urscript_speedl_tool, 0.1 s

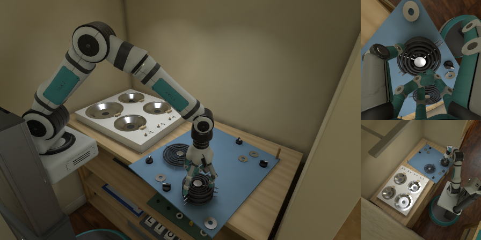R 82 625 627, -1 100 0, -69 0 73, 52, tips 0 -66 147, 107 -36 132, 12 17 150, -9 12 147, 17 5 114. Base. Camera 761, 1 51 86, 100 -2 0

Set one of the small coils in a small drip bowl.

speedl(in_tool([0.000, 0.000, 0.000, 0.00, 0.00, 0.00]), a=5)
rq_move(73)
set_thumb([0.000, -0.071, -0.010])
set_index([-0.075, 0.032, 0.043])
set_middle([0.145, 0.197, -0.018])
set_ring([-0.164, 0.216, -0.008])
set_little([-0.425, -0.141, 0.140])
set_base([0.000, 0.000, 0.00])
